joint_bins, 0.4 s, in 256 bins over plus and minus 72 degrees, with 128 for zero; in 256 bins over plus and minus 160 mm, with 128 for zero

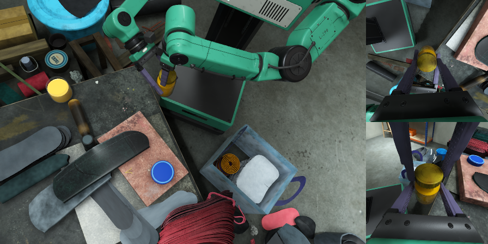R joints -24 25 20 107 -91 81 -85, 355 -161 75, 29 81 -51, 94 -34 0, 62. L joints 70 -14 -70 65 -119 102 157, 353 -165 130, 0 0 -100, 100 -8 0, 52. Torso joints 562. Camera 746 -107 832, -36 5 -93, -33 93 17

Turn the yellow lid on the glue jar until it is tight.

128 128 128 128 128 128 128 166 128 128 128 128 128 128 128 134 128
